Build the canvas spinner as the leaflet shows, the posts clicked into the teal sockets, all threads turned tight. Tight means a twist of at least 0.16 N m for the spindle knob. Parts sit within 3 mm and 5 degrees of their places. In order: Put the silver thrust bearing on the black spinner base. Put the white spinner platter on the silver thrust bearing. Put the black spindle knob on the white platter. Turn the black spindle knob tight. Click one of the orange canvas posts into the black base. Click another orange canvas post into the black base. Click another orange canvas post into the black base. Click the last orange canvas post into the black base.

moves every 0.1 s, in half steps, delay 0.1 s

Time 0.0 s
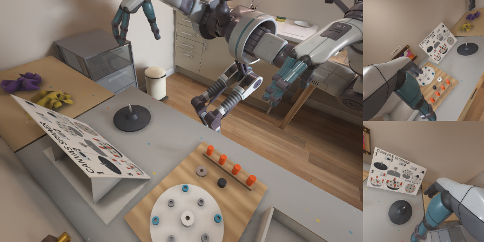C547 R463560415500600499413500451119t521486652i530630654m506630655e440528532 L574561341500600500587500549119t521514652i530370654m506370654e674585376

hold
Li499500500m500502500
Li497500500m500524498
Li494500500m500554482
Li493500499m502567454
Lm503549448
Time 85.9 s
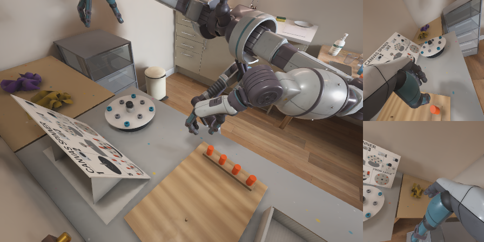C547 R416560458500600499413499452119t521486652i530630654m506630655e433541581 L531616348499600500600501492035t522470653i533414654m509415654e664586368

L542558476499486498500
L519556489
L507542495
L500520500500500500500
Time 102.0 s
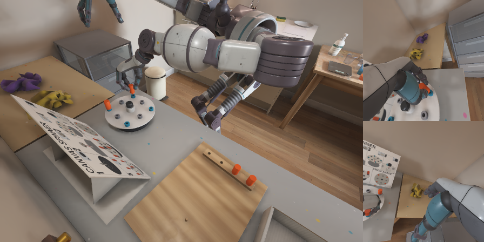C547 R416560458500600499413499452119t521486652i530630654m506630655e433541581 L446620419496600500600504499011t521457652i534426654m507425654e568550354

L502510499
L501510502
L501510502
L500514500
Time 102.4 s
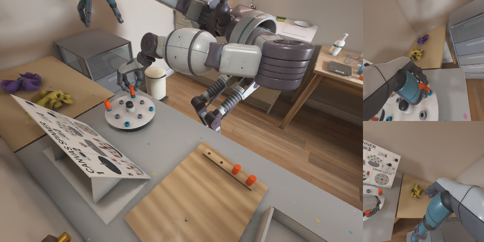C547 R416560458500600499413499452119t521486652i530630654m506630655e433541581 L446622420495600500600505499011t521457652i534426654m507425654e568551354

L500518500
L500524500
L500526500
L500528500t504464483m501522489
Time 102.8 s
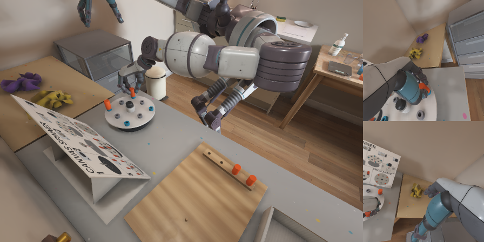C547 R417560458500600499413499452119t521486652i530630654m506630655e433541581 L446625420495600500600505498011t521457652i534426654m507425654e567552354

L500534500502500499500
Lt506462482i496521492m500520490
L500528500
L500518500
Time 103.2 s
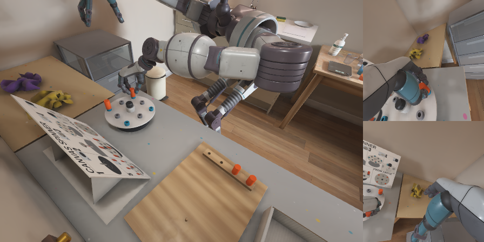C547 R417560458499600499413499452119t521486652i530630654m506630655e433541581 L446626420494600500600506499011t521457651i534426654m508424654e567552353

L499504498e503508497
L499494498
L499486498
L500486500
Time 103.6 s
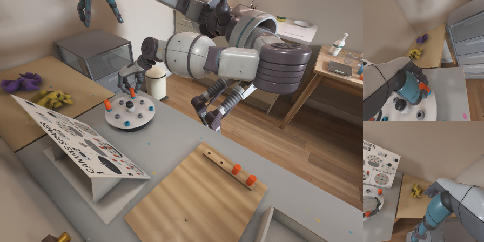C547 R416561457500600499413500452119t521486652i530630654m506630655e433541581 L446624419495600501600505498011t521457651i534426655m508424654e568552353

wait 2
L501498502
Lt504470488i497516494m500516493
L501500502t501490497i499506498m500506498
L501504502t500501500i500499500m500499500
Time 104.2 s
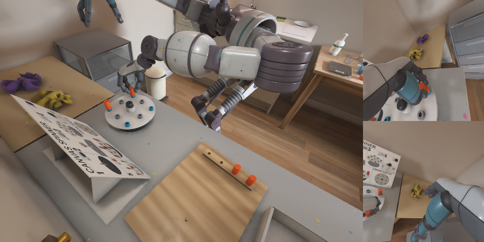C547 R416560458500600499413499452119t521486652i530630654m506630655e433541581 L446624419495600501600505499012t520457651i534426655m508424654e568552353

hold
Li500499500
Lt500500499i500499500m500499500
L500496500t500502500i499497500m500497500
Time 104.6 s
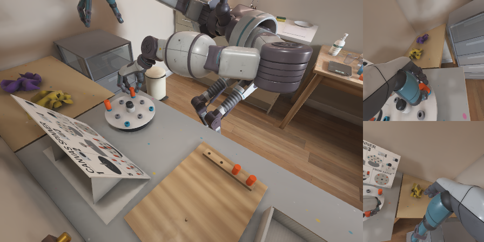C547 R416560458500600499413499452119t521486652i530630654m506630655e433541581 L446624420495600501600505499016t520460652i535424655m508422655e568552353

L500480500t500507500i499492499m500493499
L503464497t501505501i499495499m501496499
L518454485t501506501i500495500m501496500
L538454469t501505501i500496500m501497500
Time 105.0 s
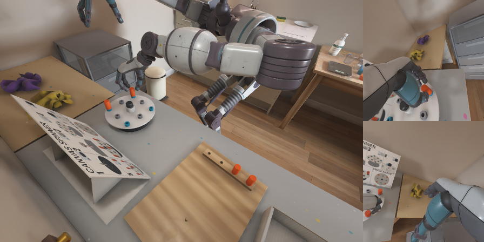C547 R416560458500600499413499452119t521486652i530630654m506630655e433541581 L447618419495600501600505498028t521465652i534417654m508417654e571549353

L560470448e582506485
L576488434499500498500i500498500e603524479
L584500428e611532483
L582498427e613530488
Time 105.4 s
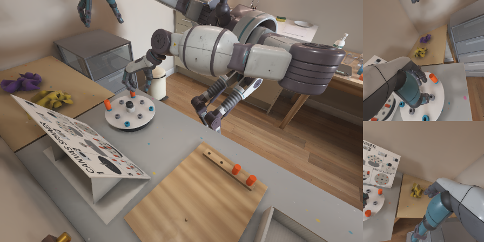C547 R416560457500600499413499452119t521486652i530630654m506630655e433541581 L462614406495600501600505498035t521469653i534414654m509414654e591552350

L583500429e611534495
L583500429
L584502428
L582498427499500496500
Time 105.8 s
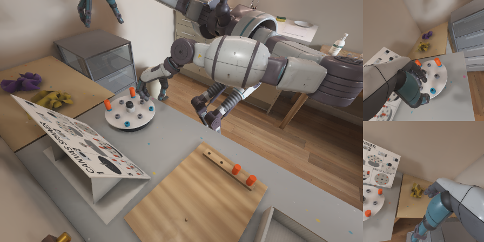C547 R416560458500600499413499452119t521486652i530630654m506630655e433541581 L479614391495600501600505498035t521469653i534414654m509414654e615560350

L583500429
L583500431
L583500429
L583498429
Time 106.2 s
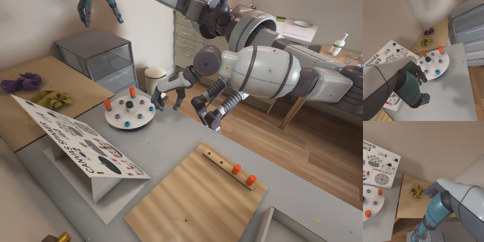C547 R416560458500600499413499452119t521486652i530630654m506630655e433541581 L497614377496600500600504498035t521469653i534414654m509414654e636569354

L583500429501498497500
L583500429
L583500429499500496500
L583498429e566536533
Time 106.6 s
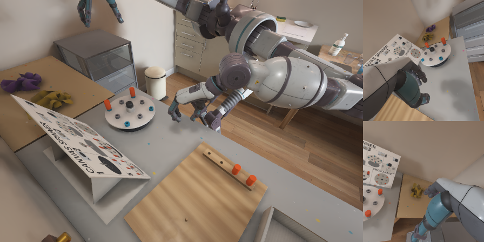C547 R416560458500600499413499452119t521486652i530630654m506630655e433541581 L515614362497600501600503498035t521469653i534414654m509414654e653579361

L582500427
L584500426
L583498429
L583500429500500496500
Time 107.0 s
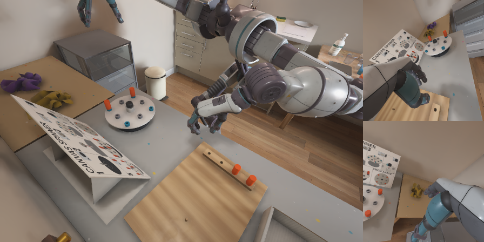C547 R416560458500600499413499452119t521486652i530630654m506630655e433541581 L532614347497600500600503498035t521469653i534414654m509414654e665587369

L583500429
L583500429
L581506430e529518526
L576518434e525510523
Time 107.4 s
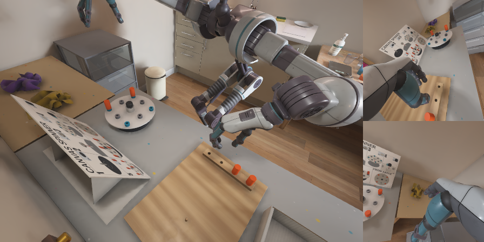C547 R416560458500600499413499452119t521486652i530630654m506630655e433541581 L550615333498600501600502498035t521469653i534414654m509414654e672593375

L560540448
L539558467
L517556483
L506542493
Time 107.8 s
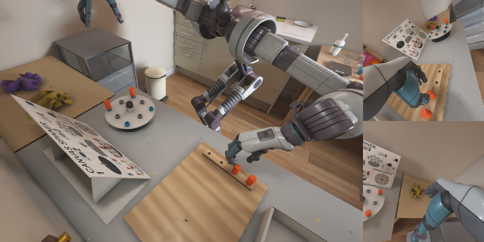C547 R416560458500600499413499452119t521486652i530630654m506630655e433541581 L559625325499600501600501498035t521469653i534414654m509414654e676596379

L500522500
L501508502499500498500
hold
hold
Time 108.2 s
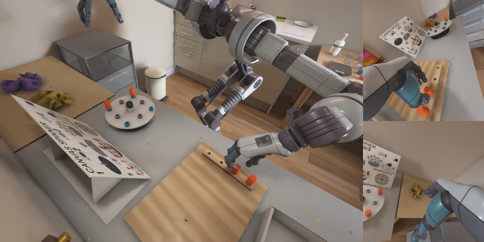C547 R416560458500600499413499452119t521486652i530630654m506630655e433541581 L559627325500600501600500498035t521469653i534414654m509414654e677596380

L498512501
L497524499
L497532499
L497532499t500499500i500501500m500501500
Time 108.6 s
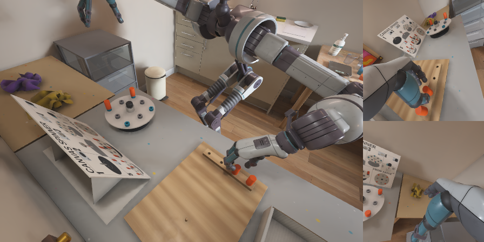C547 R416560458500600499413499452119t521486652i530630654m506630655e433541581 L559631325500600501600500498035t521469653i534414654m509414654e677597380

L498528501t500496500i500504500m500504500
L500522500t500492500i500508500m500508500
L500512500t500490500i500510500m500510500
Lt500490500i500511500m500511500
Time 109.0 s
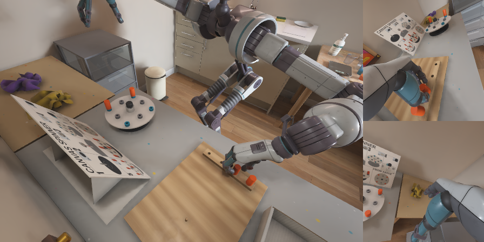C547 R416560458500600499413499452119t521486652i530630654m506630655e433541581 L559636325500600501600500498021t521462653i534421654m509421654e677597380

L500500500t500497500i500502500m500501500
Lt502482494i498508497m500507496
L500498500t504465485i497515493m499514492
L500480500t506460480i497520491m499519490
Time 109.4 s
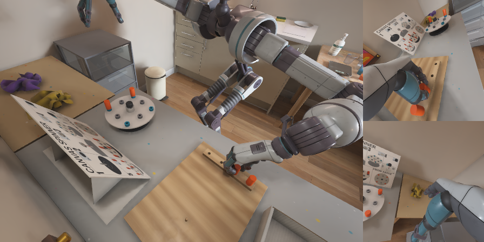C547 R416560458500600499413499452119t521486652i530630654m506630655e433541581 L559636325500600501600500498013t522458652i533424654m509424654e677597380

L498458501e496492495
L492432503t505461481i496523491m499521490e492488490
L482416509e482484481
L454422519e472474470
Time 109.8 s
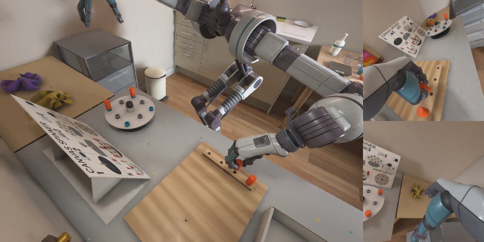C547 R416560458500600499413499452119t521486652i530630654m506630655e433541581 L557623325500600501600501498012t522457652i534424654m510424654e675595378

L426440531
L406468539
L396490543
L395500545
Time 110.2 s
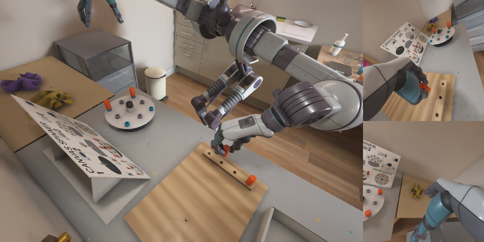C547 R416560458500600499413499452119t521486652i530630654m506630655e433541581 L539615333500600501600500498012t522457652i534424654m510424654e665588369

L395500545
L396502547
L394502548
L393502546
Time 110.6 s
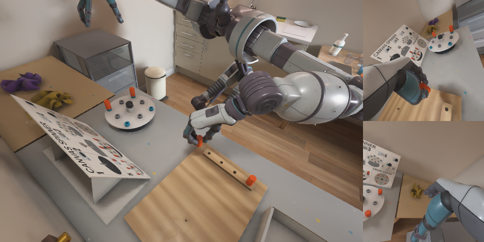C547 R416560458500600499413499452119t521486652i530630654m506630655e433541581 L517615342501600501600499498012t522457652i534424654m510424654e651578360

L395502545
L394502543
L395502545e410458469
L395500545
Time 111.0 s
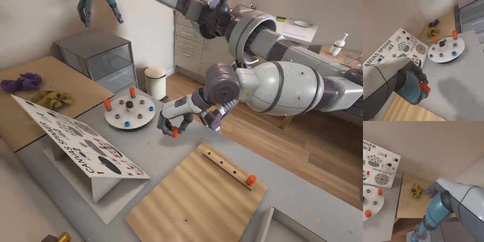C547 R416560458500600499413499452119t521486652i530630654m506630655e433541581 L495615352501600501600499498012t522457652i534424654m510424654e633568353

L395502545
L393500544
L393500544
L393500546e393470493
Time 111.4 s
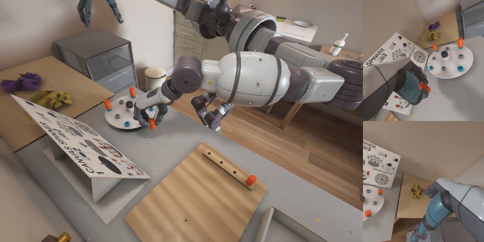C547 R416560458500600499413499452119t521486652i530630654m506630655e433541581 L473615361501600501600499498012t522457652i534424654m510424654e611559349

L397502544
L404504540
L415504536
L444514523t506462482m497522489
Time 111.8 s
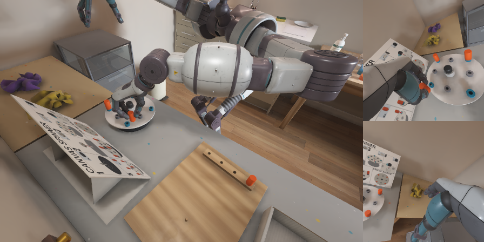C547 R416560458500600499413499452119t521486652i530630654m506630655e433541581 L453616370501600501600499498012t522457652i534424654m510424654e590553350

L472524510
L492518501
hold
hold
